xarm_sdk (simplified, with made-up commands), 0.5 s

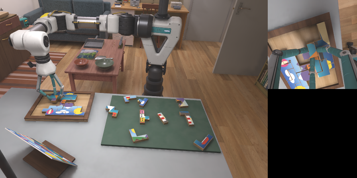R 478 -474 37, -4 2 -100, -81 58 4, 26, tips 0 -19 199, 17 10 199, -16 9 199. Base. Camera 1127 24 615, -81 -13 -58, -18 98 4
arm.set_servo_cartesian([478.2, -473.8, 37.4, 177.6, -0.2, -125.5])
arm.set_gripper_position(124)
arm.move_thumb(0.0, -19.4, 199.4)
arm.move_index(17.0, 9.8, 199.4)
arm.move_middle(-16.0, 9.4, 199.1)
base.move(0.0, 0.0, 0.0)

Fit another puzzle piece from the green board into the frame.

arm.set_servo_cartesian([481.2, -474.8, 34.8, 167.0, -0.5, -125.2])
arm.set_gripper_position(134)
arm.move_thumb(0.0, -20.9, 199.4)
arm.move_index(18.0, 10.6, 199.3)
arm.move_middle(-17.1, 10.1, 199.2)
base.move(-0.1, -0.1, 0.0)
